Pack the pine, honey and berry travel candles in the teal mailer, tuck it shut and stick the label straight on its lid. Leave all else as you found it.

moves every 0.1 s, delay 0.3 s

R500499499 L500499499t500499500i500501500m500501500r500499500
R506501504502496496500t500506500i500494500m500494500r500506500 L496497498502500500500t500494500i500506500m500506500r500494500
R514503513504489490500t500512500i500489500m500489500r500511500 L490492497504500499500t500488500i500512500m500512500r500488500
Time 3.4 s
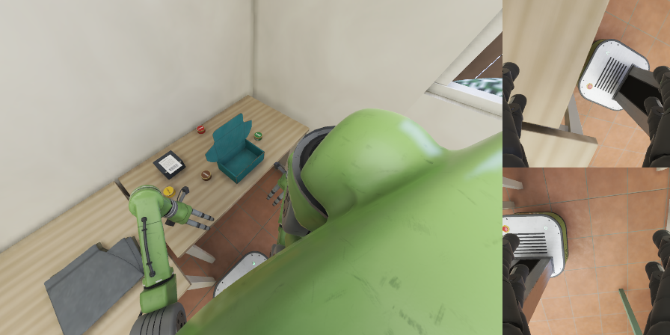C557 R541675337491599510573499568126t518426647i518574647m482574647r482426647e530641261 L447673304523597511592482465126t518574647i518426647m482426647r482574647e456630226 E458556

R523503527507481482500t500511500i500489500m500489500r500511500 L479485495508499499500t500489500i500512500m500512500r500488500
R529501541510473474500t500509499i500490499m500490499r500510499 L467477493513499498500t500491500i500511500m500511500r500489500
R529495552512468470500t500506500i500496500m500496500r500504500 L458472492517499498500t500494500i500511500m500511500r500489500
R523488559514467469500t500504500i500496500m500496500r500504500 L455469491518499497500t500495500i500511500m500511500r500489500
R514480564516467468500t500503502i500486501m500486501r500514501 L454468491518499498500t500495500i500504500m500504500r500496500
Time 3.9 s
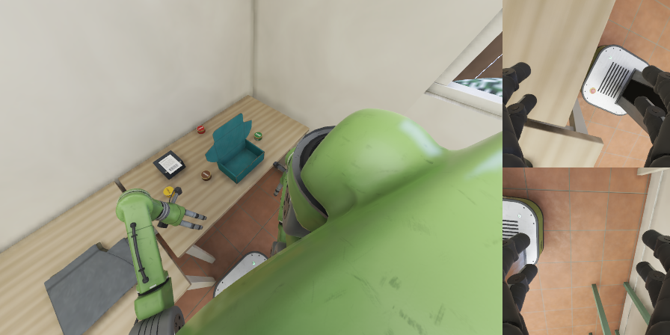C557 R548676345507598517557482580108t518438647i518562647m482562647r482438647e531642263 L441669303524595519592484464107t518562647i518439647m482439647r482561647e455630224 E458556

R504474568517467468500t500497500i500498500m500498500r500502500 L453467491518499498500t500493500i500504500m500504500r500496500
R492468568518468469500t500499500i500498500m500498500r500502500 L453468491518499498500i500500499m500500499r500500499
R482462567519468469500t500500499i500506499m500506499r500494499e501503506 L453469491518499497500t500495501i500515500m500515500r500485500e481499502
R470457564520468469500e500501512 L454469491518499497500t500501500i500502500m500502500r500498500
R460453560521469470500e499501514 L457470491517499498500t500499499i500502500m500502500r500498500
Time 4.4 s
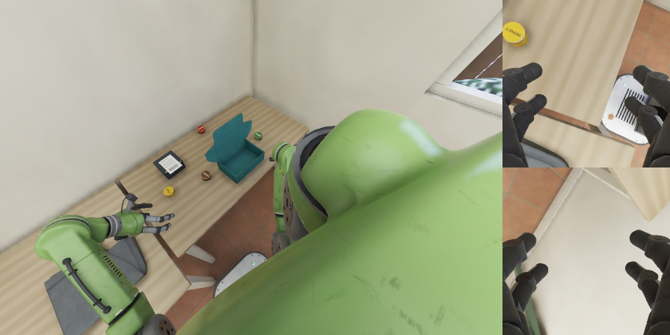C557 R556667378536577553486448584095t518442647i518552647m482552647r482448647e533645272 L417652300528583549592492462087t518552647i518449647m482449647r482551647e452630219 E458556

R449449553523470471500e498502514 L464476492514499499500t500498499i500496500m500496500r500504500
R440447545524471472500e497502513 L475483494510499499500
R430446536525472472500 L487490497506499499500i500498500m500498500r500502500
R424446527527472473500 L496495498
R418447515528473474500 L500498499501500500500
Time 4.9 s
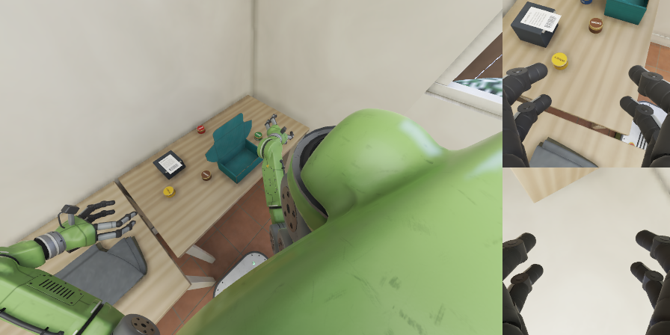C557 R537643410526532591423451540098t518443647i518557646m482557646r482443646e533646280 L396637296530564570592499462079t518549646i518454647m482454647r482547647e441628220 E458556

R414447503530473475500
R418448491532476474500
R430447482534481473500
R449451475535487470500 L501500499
R469453470537493468500
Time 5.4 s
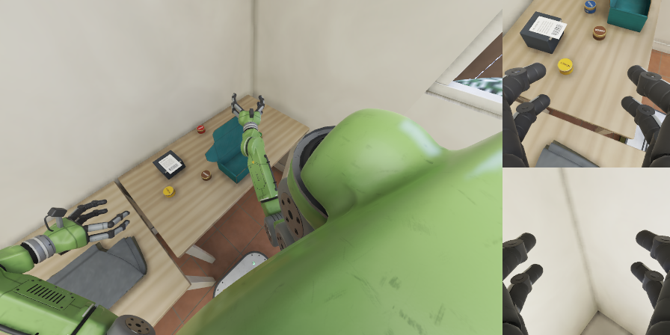C557 R495614419484482597402489482098t518443647i518557646m482557646r482443646e530646287 L394635296530561573593500462080t518548646i518452647m482452647r482548647e439627220 E458556

R484461467539498466500
R491467465540502465500
R492477465540503464500
R490487464539503464500
R490498465538503463500
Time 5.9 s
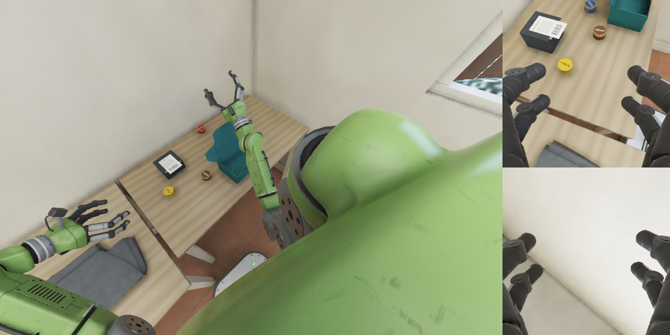C557 R474591405450447569418555483098t518443647i518557646m482557646r482443646e529647292 L394635296530561573593500462080t518548646i518452647m482452647r482548647e439627220 E458556

R490508467537503463500
R493519469537501462500
R496528471536500461500
R502537475535499460500
R508545478534498459500
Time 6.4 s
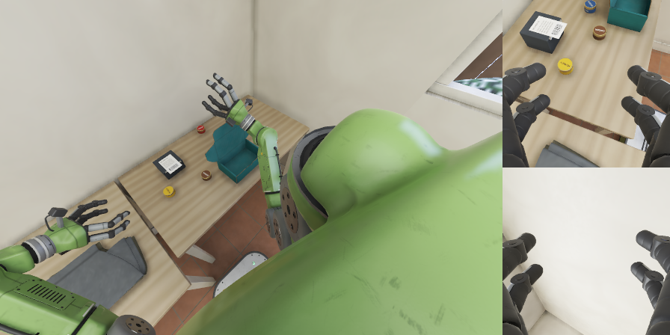C557 R468589387419454537468587538098t518443647i518557646m482557646r482443646e531646293 L394635296530561573593500462080t518548646i518452647m482452647r482548647e439627220 E458556

R517551482532496457500
R525556485530494456500
R536559487528492456500
R547560489526490455500
R550552491521491459500
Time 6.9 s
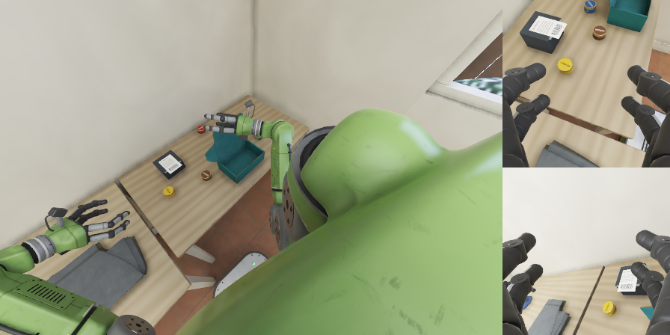C557 R471612375402504519518552583098t518443647i518557646m482557646r482443646e533646295 L394635296530561573593500462080t518548646i518452647m482452647r482548647e439627220 E458556

R546539494514492467500
R532523496507494478500
R515510498503497489500
hold
hold
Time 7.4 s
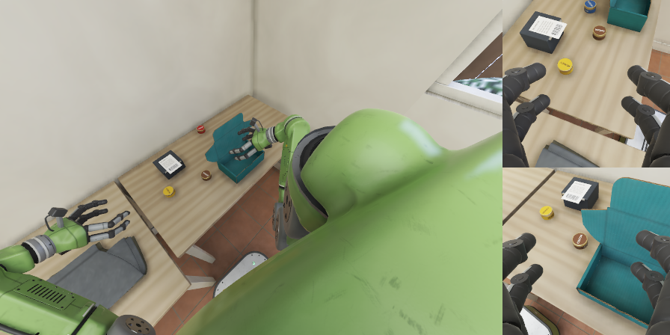C557 R493639371420558517523503597098t518443647i518557646m482557646r482443646e536645296 L394635296530561573593500462080t518548646i518452647m482452647r482548647e439627220 E458556

hold
R501499498
hold
L501499498
hold
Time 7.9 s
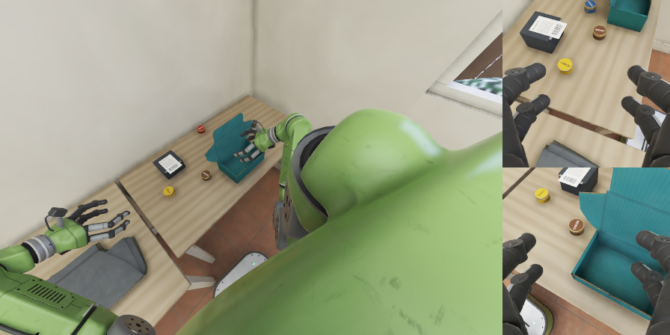C557 R495640371423562517521500598098t518443647i518557646m482557646r482443646e536644297 L394635296530561573593500462080t518548646i518452647m482452647r482548647e439627220 E458556

hold
hold
R500502499 L501501499
R501508499e500509501 L501507499e500507500
R501516499e500518502 L501516499e501515500
R500523499e500526502 L500524499e499524500
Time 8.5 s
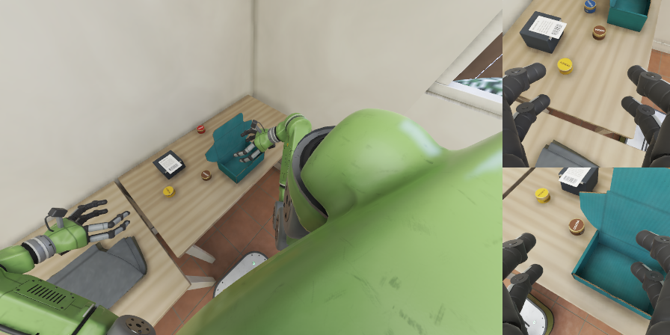C557 R495640371423562517521500598098t518443647i518557646m482557646r482443646e536644297 L394635295530561573593500462080t518548646i518452647m482452647r482548647e439627220 E458556

R500526500e500527500 L500527499e500527500
R500530500e500527497 L500531499e501528500
R501528499e500525498 L501528499e501526500
R501525498e500524499 L501525499e500525500
R501522498e500524500 L501522499e499524500
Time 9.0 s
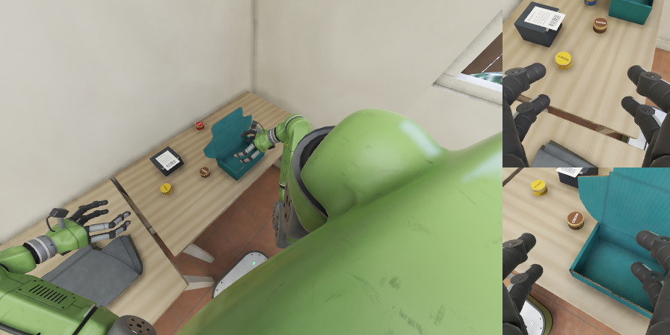C557 R495641371423562517521500598098t518443647i518557646m482557646r482443646e536645297 L394636295530561573593500462080t518548646i518452647m482452647r482548647e439627219 E458556

R500521499e500524501 L500520499e499523501
R500516499e500522504 L500516499e498521501
R500508499e500514504 L500509499e498513501
hold
hold
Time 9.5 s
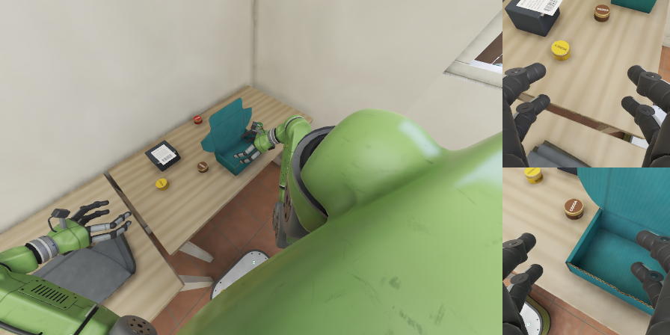C557 R495642371423562517521500598098t518443647i518557646m482557646r482443646e536644296 L394637296530561573593500462080t518548646i518452647m482452647r482548647e440627219 E458556

R501500499
hold
hold
B501495500
B502485500
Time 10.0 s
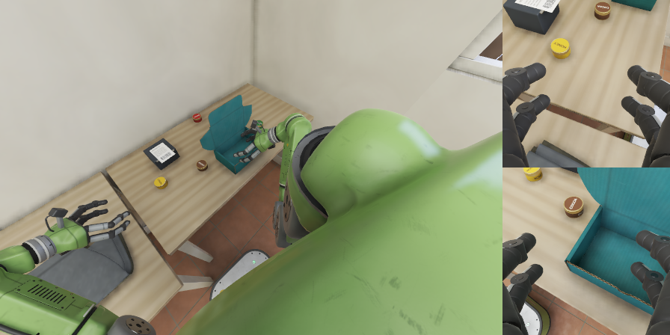C557 R495641371423562517521500598098t518443647i518557646m482557646r482443646e536645297 L394635295530561573593500462080t518548646i518452647m482452647r482548647e439627220 E458556

B504471499
B505458499
B506448499
B507443499
B508441498
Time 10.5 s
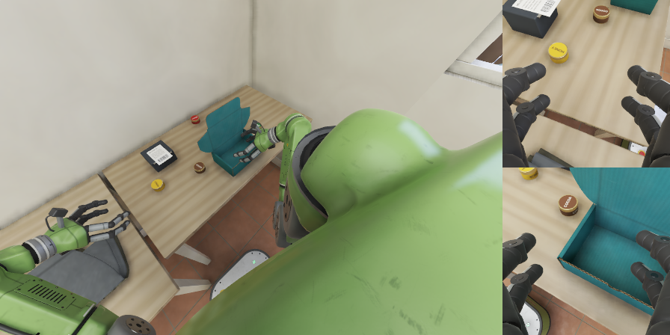C556 R496640372423562517521499598098t518443647i518557646m482557646r482443646e537645298 L395636297530561573593500462080t518548646i518452647m482452647r482548647e440627220 E458556

B507444498
B506450499
B505460499
B504472500
B502485500
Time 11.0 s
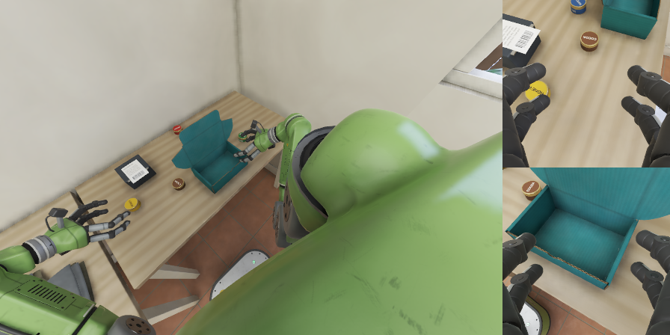C557 R495641371423562517521500598098t518443647i518557646m482557646r482443646e534645294 L394635295530562573593500462080t518548646i518452647m482452647r482548647e437627216 E458556

B505495497
B513499490
B526497481
B537494472
B547491465
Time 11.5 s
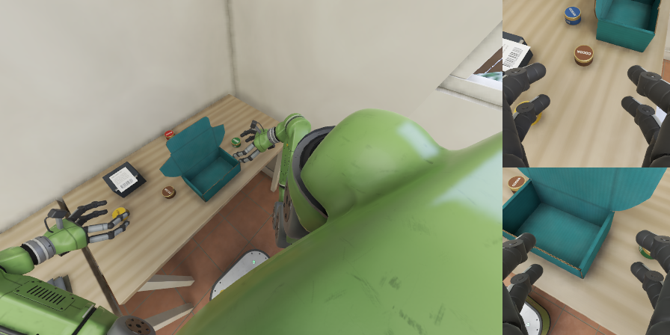C557 R494640371423562517521500598098t518443647i518557646m482557646r482443646e535645296 L393635295530561573593500462080t518548646i518452647m482452647r482548647e438627219 E458556

B552489461
B555489460
B554489460
B550491463
B544492467
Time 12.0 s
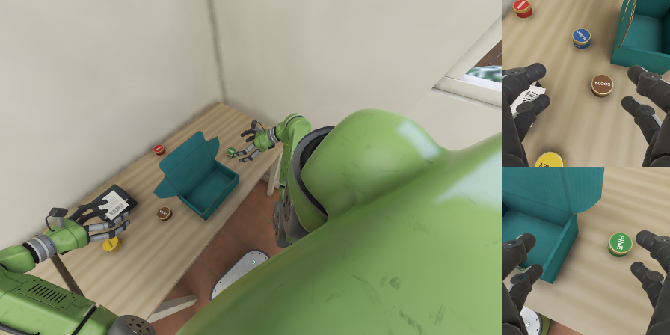C557 R495641371423562517521500598098t518443647i518557646m482557646r482443646e537645295 L394636296530561573593500462080t518548646i518452647m482452647r482548647e441627216 E458556

B534494474
B523496482
B510498492
hold
hold
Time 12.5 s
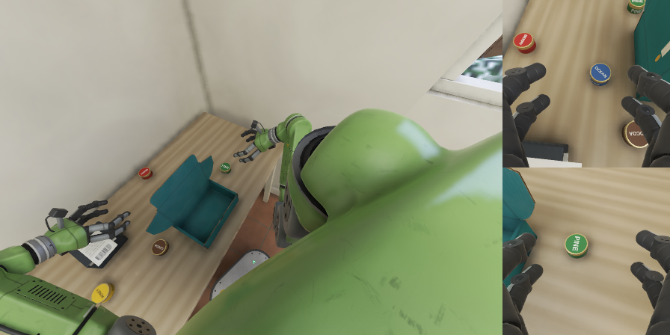C557 R496641370423562517521500598098t518443647i518557646m482557646r482443646e537645295 L395636295530562573592500462080t518548646i518452647m482452647r482548647e441627217 E458556

hold
hold
hold
hold
hold
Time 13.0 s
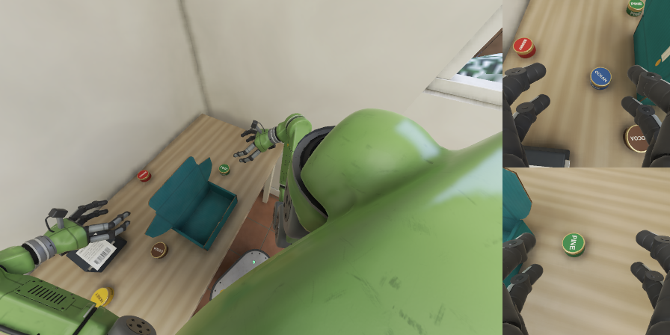C557 R495640371423561517521500598098t518443647i518557646m482557646r482443646e535645298 L394635296530561573593500462080t518548646i518452647m482452647r482548647e439627220 E458556

hold
hold
hold
E507500
E529500
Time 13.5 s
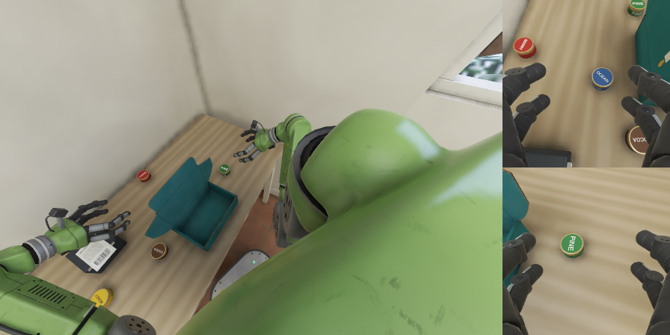C557 R495641371423562517521500598098t518443647i518557646m482557646r482443646e536645297 L394636295530561573593500462080t518548646i518452647m482452647r482548647e439627219 E458556

E562500
E596500
E619500
E624499
E611499
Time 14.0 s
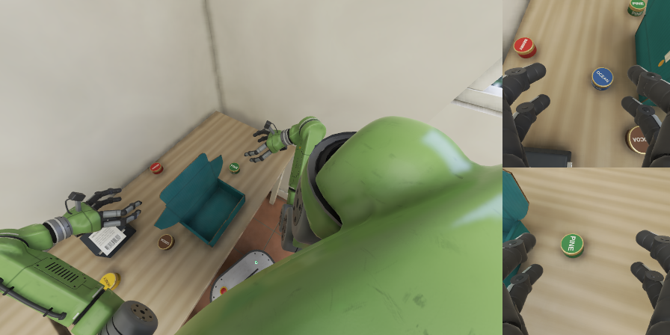C557 R508641371425562524530500595098t518443647i518557646m482557646r482443646e542645294 L400636305537561570589500454080t518548646i518452647m482452647r482548647e438627226 E463556

E581500
hold
hold
hold
hold
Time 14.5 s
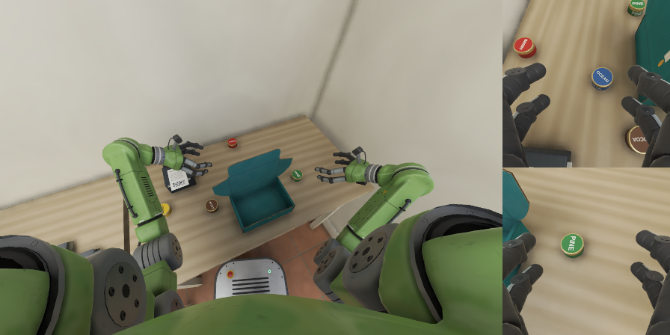C557 R585641346452562562579500561098t518443647i518557646m482557646r482443646e569645263 L459636353570561537547500412080t518548646i518452647m482452647r482548647e445627265 E498556

hold
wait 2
R496504501500501500500 L502503505500499500500
R491510503501503500500 L505507512500497500500
R484519507501506501500 L510512523501495499500
R478527510502508501500 L513516532501494499500
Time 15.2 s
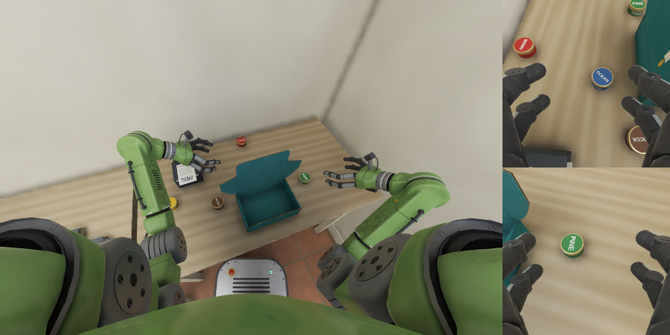C557 R590641342455562564582500558098t518443647i518557646m482557646r482443646e570645260 L464636355571561534543500410080t518548646i518452647m482452647r482548647e447627268 E500556

R475531512502510501500 L516520538501493499500
R474533512502511501500 L517522541501491499500
R474533512502511501500 L517522542501491499500
R476530511503509500500 L517521541502491500500
R482523508503507500500 L517521541502491500500
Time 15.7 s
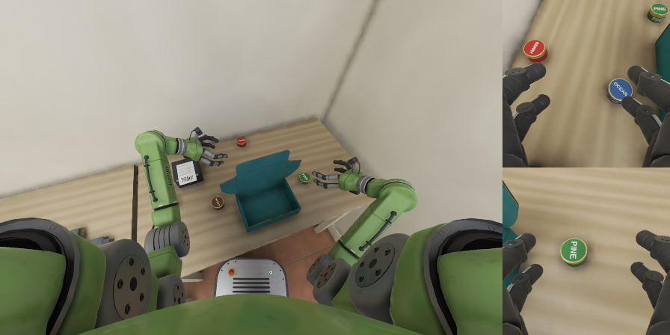C557 R582651347461560570587500549098t518443647i518557646m482557646r482443646e560648252 L470642368569561539550499413080t518548646i518452647m482452647r482548647e448630274 E500556

R488515504502505500500 L518522541501490499500
R494508501 L518522542501490499500
L517522542502491499500
L516521540502491500500
L516519537501492500500
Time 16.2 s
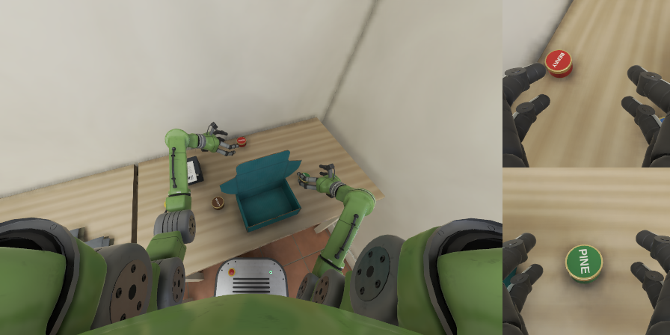C557 R572665352471558576593500536098t518443647i518557646m482557646r482443646e551649241 L479654390564559550562499421080t518548646i518452647m482452647r482548647e450630284 E500556

L512514528501493500500
L508509518501495500500
L504504508
hold
L499499499
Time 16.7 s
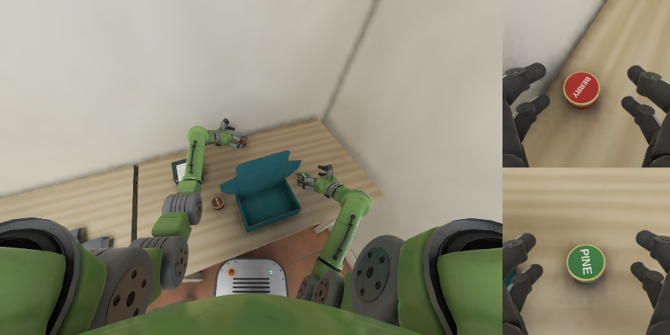C557 R571666352472557577594500535098t518443647i518557646m482557646r482443646e551649239 L486664410557558558572500430080t518548646i518452647m482452647r482548647e454626296 E500556

hold
hold
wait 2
L500499500
hold
hold
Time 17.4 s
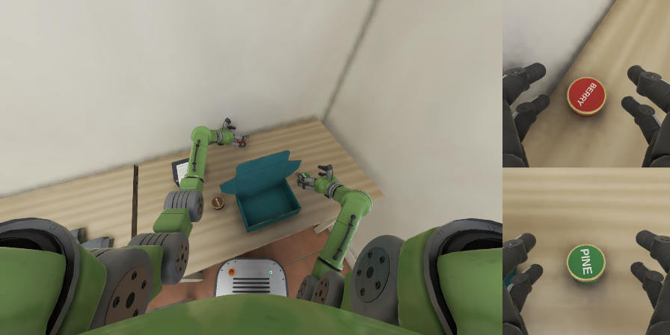C557 R571666352472557577594500535098t518443647i518557646m482557646r482443646e551649240 L487666413556558560573500432080t518548646i518452647m482452647r482548647e454625298 E500556

hold
R498513507t500508500i500494500m500494500r500506500 L505513503t500494500i500505500m500505500r500495500
R496525513t500513500i500488500m500488500r500512500 L509525508t500488500i500511500m500511500r500489500
R495528514t500512500i500488500m500488500r500512500 L510528509t500488500i500512500m500512500r500488500
R497522511500501500500i500488500m500488500r500512500 L508521508t500489500i500512500m500512500r500488500
R497514506t500503500i500488500m500488500r500512500 L506514504
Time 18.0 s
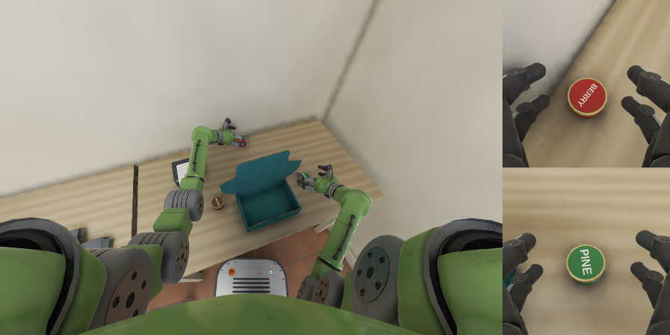C557 R571667353472557577594500535096t518444647i518556646m482556646r482444646e551649240 L488667414556558560573500432078t518547646i518453647m482453647r482547647e455625299 E500556

R499506502t500503500i500488500m500488500r500512500 L503506501t500496499i500507499m500507499r500493499
R499501499t500505500i500488500m500488500r500512500 Lt500491498i500513497m500513497r500486497
Rt500508500i500495500m500495500r500505500 Lt500487497i500519495m500520495r500480495
Rt500512500i500495500m500499500r500505500 Lm500520495r500480495
R500500500t500501500i500499500m500498500r500502500 Lr500481495
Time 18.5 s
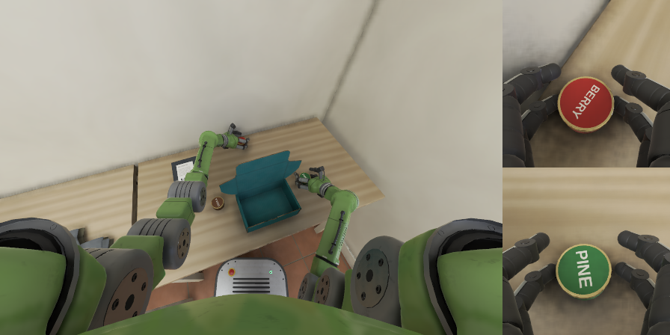C557 R569677358472557577594500534064t518457647i518537646m482537646r482463646e552649241 L491678417556558560573500432048t518532646i518468647m482467647r482533647e456622304 E500556

Rt500501499i500493499m500492499r500508499 Lt500508503i500489504m500504501r500496501
Rt500504499i500487497m500484497r500515497 Lt500509503m500505501
Rt500511497i500481494m500478494r500522494 Lr500495500
Ri500485495 Li500495501m500507499r500493499
Ri500492497 Lm500508499r500492499
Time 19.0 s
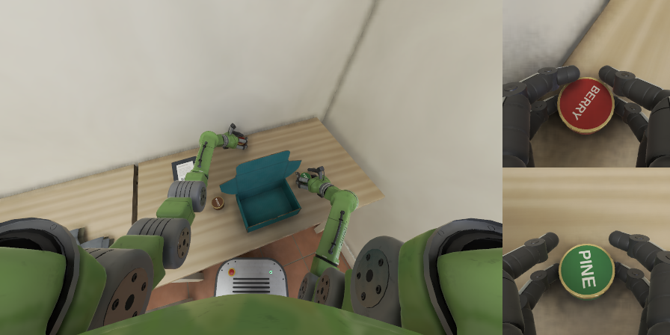C557 R569678358472557577594500534049t518466647i518530647m482534647r482467647e552649241 L492678417556558560573500432017t518519644i518486642m482469646r482531646e456622304 E500556

Rt500501500i500499500m500480495r500520495
Rt500498501i500503502m500482496r500518496 Lm500509498r500491498
Rt500497501i500505502m500484496r500516496 Lm500510498r500490498
R499499499t500497501i500505502m500485497r500515497 Lr500489498
R499498498t500497501i500504501m500486497r500514497 Lm500511498r500489498
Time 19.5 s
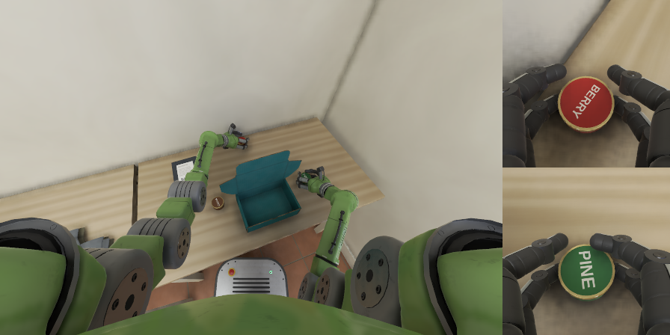C557 R569678358472557577594500534021t518475644i518512641m482532646r482468646e552649241 L491678417556558560573500432039t518528646i518473646m482468648r482532647e456622305 E500556

Lm500512497r500488497
Rt500500499i500499500m500484497r500516497 Lr500487497
R500499500t500502499i500497499m500482496r500518496 Lm500513497r500486497
Rt500504499i500495499m500481495r500519495
R501496498i500495498m500479494r500521494 L499496498m500514497r500485497
R502490496i500497499m500480495r500520495 L498490497m500515496
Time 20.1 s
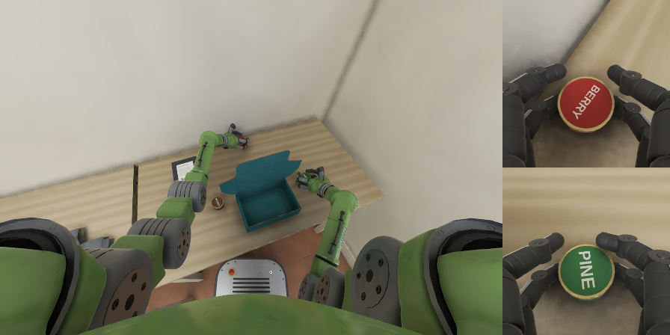C557 R569677358472557577594500534029t518472645i518517643m482532646r482468647e552649241 L491678417556558560573500432039t518528646i518472646m482468647r482532647e456622304 E500556

R505481493500499500500t500499500i500501500m500482496r500518495 L496479496r500484496
R508471489500498500500t500497502i500516505m500496500r500504500 L494468493m500516496r500483496
R510465487500495500500r500505500 L490461487m500516496
R509465486500491500500m500494500r500506500 L485460480500501499500m500517496r500482496
R508467486500486500500m500493500 L480462473500502499500m500518496
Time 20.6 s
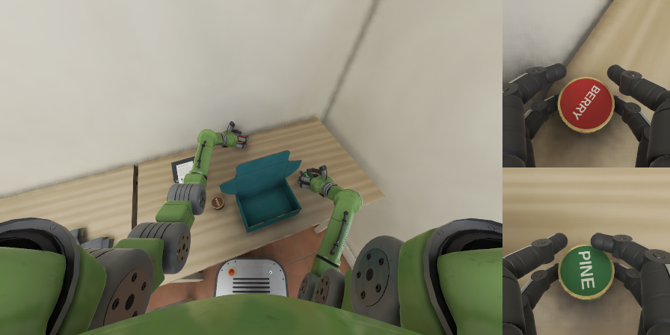C557 R570674357472557577594500535022t518475644i518512642m482531646r482468647e552649241 L491674416556558560573500432040t518528646i518472646m482469647r482532647e456623302 E500556

R507470486500482500500m500492499r500508499 L475464468500502500500m500518495r500481495
R506472487500481500500m500491499r500509499 L472466464500503500500m500519495r500480495
R506474487500481500500m500491499r500510498 L471466462500503500500
R505478489499483500500m500490498r500511498 L472466462500503499500m500520495r500479495e490506480
R504483492499488500500m500489498r500512498e515497515 L472466462500503499500e490503482
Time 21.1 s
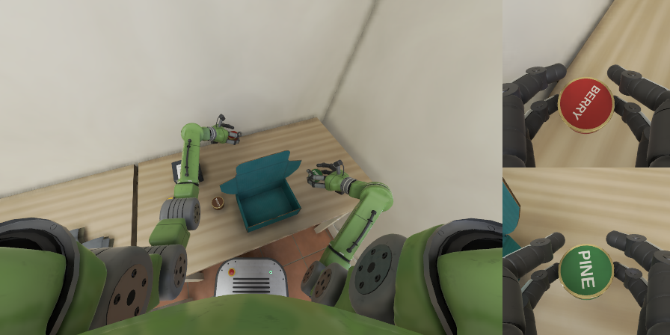C557 R574656350456557569584500554040t518472646i518528647m482532647r482467647e557649249 L481653404556558559572500431040t518528646i518472646m482469647r482531647e453626292 E500556

R503490495500493500500m500488498e512498512 L471467462500503500500m500521494r500478494
R501495497r500513497 L471467462499503500500
Rm500487497r500514497 L471467462499503500500m500522494r500477494
Rm500486497 L471466462500503500500
Rm500485497r500515497 L472467463500504500500m500523494r500476493
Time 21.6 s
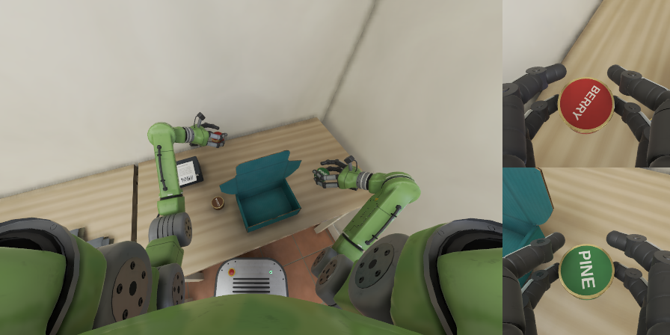C557 R576648345442557558571500570040t518472646i518528647m482532648r482468647e565647258 L467636384559557557569501428040t518528646i518472646m482469647r482531647e448628280 E500556

Rm500485496r500516496 L473469465r500475493
Rm500484496 L477474471499503499500m500524493
Rm500483496r500517496 L483481478r500474492
Rm500483496r500518495 L491489487m500525493
Rm500482496 L496495494500501500500r500473492
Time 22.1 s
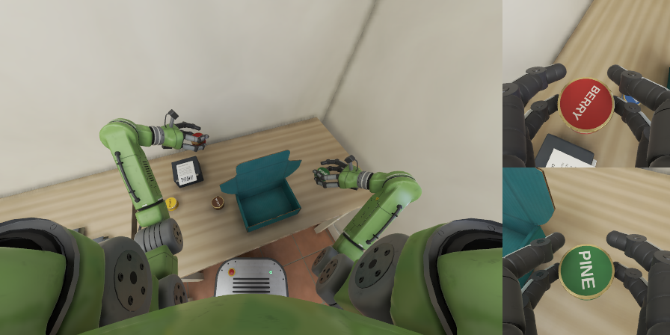C557 R576647345442557558571500571040t518472646i518528647m482532647r482468647e566647259 L453620366561557555567501425040t518528646i518472646m482469647r482531647e444624273 E500556

Rm500482495r500519495 L499498498m500526493
Rm500481495r500520495
Rm500480495 Lm500527492r500472491
Rr500521495 Lm500528492
Rm500479494r500521494 Lr500471491 B499499501
Rr500522494 Lm500529491 B498497502
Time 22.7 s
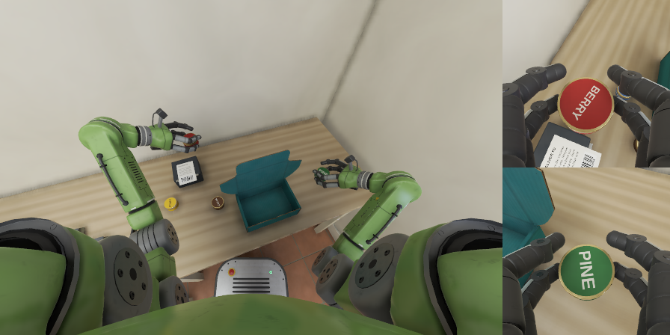C557 R576647345442557558571500571040t518472646i518528647m482532647r482468647e566647259 L450616362562557553565500424040t518528646i518472646m482469647r482531647e442622271 E500556

Rm500478494r500523494 Lr500470490 B497496504
Lm500530491 B496495504
Rm500477493r500524493 B495494505
Rm500476493 Lr500469489 B494493506
Rr500525493 Lm500531490 B493493507
Rm500475493r500526492 Lr500468489 B493492507
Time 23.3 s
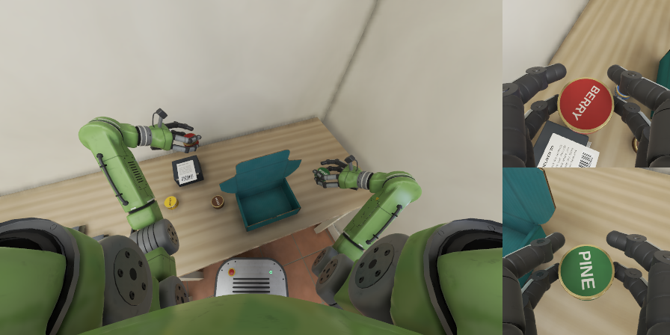C557 R576647345442557558571500571040t518472646i518528647m482531647r482468647e566647258 L450616362562557553565500424040t518528646i518472646m482469647r482531647e442622271 E500556

Lm500532490 B493492507
Rm500474492r500527492 Lm500532489 B493492508
Lm500533489r500467489 B493492507
Rm500473492r500528491 Lr500467488 B494492507
Rr500529491 Lr500466488 B494493506
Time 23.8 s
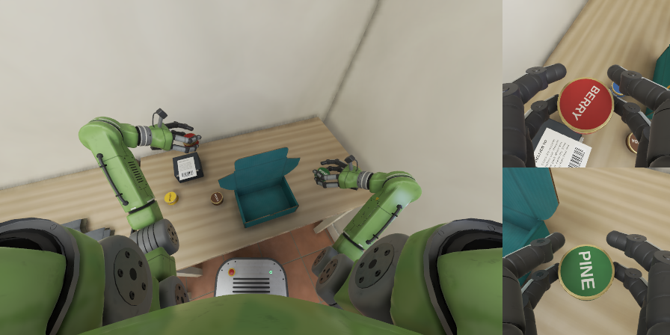C557 R576647345442557558571500571040t518472646i518528647m482531647r482468647e566647259 L450616362562557553565500424040t518528646i518472646m482469647r482531647e442622271 E500556

Lm500534488 B495494506
Rm500472491r500530490 B495495504
Rm500471491 Lm500535488r500465487 B497496504
Rr500531490 B497498502
Rm500470490 Lm500536487
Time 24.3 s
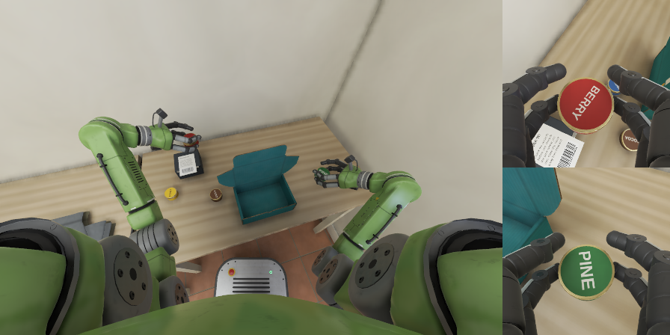C557 R576647345442557558571500571040t518472646i518528647m482531647r482469647e566647259 L449616362562557553565500424040t518528646i518472646m482469647r482531647e442622271 E500556

Rr500532489 Lr500464487 B499499501
Rm500469490
Rr500533489 Lm500537486r500463486 B498497503
Rm500468489r500533488 B497496503
B495495505
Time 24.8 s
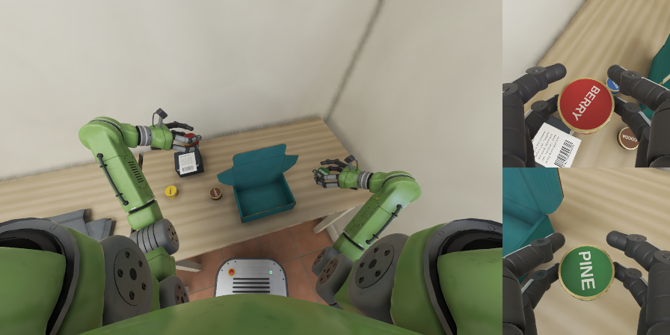C557 R576647346442557558571500571040t518472646i518528647m482531647r482469647e566647259 L450616362562557553565500424040t518528646i518472646m482469647r482531647e442622271 E500556

Rm500467489r500534488 Lm500538485r500462485 B495494505
B494493506
Rm500466488r500535487 B494492506
B493492507
Rm500465488r500536487 B493492508
